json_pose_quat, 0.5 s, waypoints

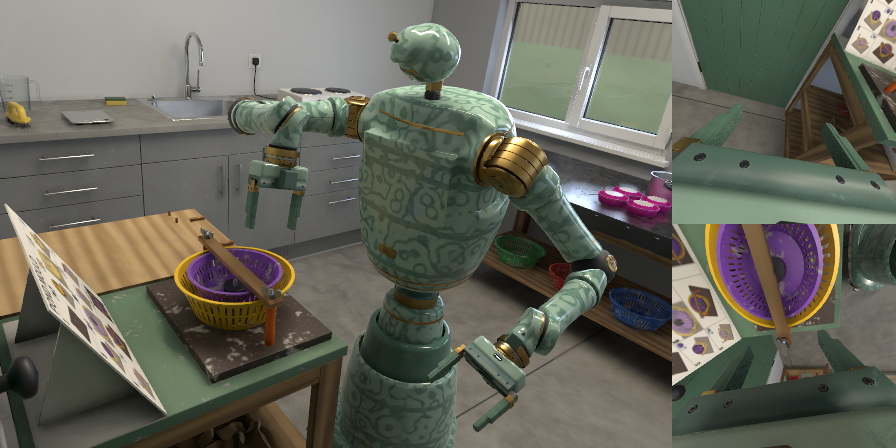R 497 -26 254, 22 14 -97, -97 8 -21, 90. L 365 388 34, 86 -18 -48, -13 -98 13, 110. Base. Camera 1056 753 677, -63 -67 -40, -75 66 9
{"right": {"position": [0.497, -0.026, 0.254], "rotation": [0.129, -0.677, 0.724, -0.026], "gripper": 0.090}, "left": {"position": [0.365, 0.388, 0.034], "rotation": [0.090, 0.861, -0.022, 0.500], "gripper": 0.110}, "base": [0.000, 0.000, 0.000]}

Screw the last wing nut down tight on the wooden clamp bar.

{"done": true}
